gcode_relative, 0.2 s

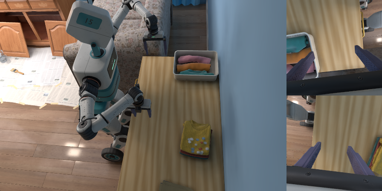R 366 -287 208, 1 14 -99, 100 0 1, 80. L 391 240 212, 5 -12 -99, -100 1 -5, 124. Base. Camera 630 -1085 1493, -17 58 -79, 98 14 -11

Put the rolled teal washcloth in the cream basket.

M2
